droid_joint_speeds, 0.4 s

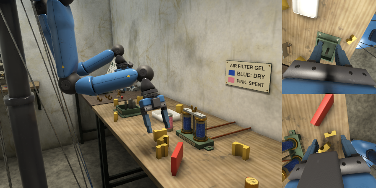R joints 36 -7 108 -18 -88 60, 335 -487 117, 1 -39 -92, -99 11 -6, 69. L joints -31 7 108 0 -104 118, 452 -3 189, 18 -10 -98, -98 4 -18, 39. Torso joints 845. Base. Camera -126 -1165 451, 48 84 -23, 86 -51 -5

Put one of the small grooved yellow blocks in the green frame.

[-0.03, -0.03, -0.08, -0.11, 0.14, -0.21, 0.27, -0.12, -0.22, -0.03, 0.02, 0.03, -0.56, 0.58, 0.000, 0.000, 0.000, 0.000]
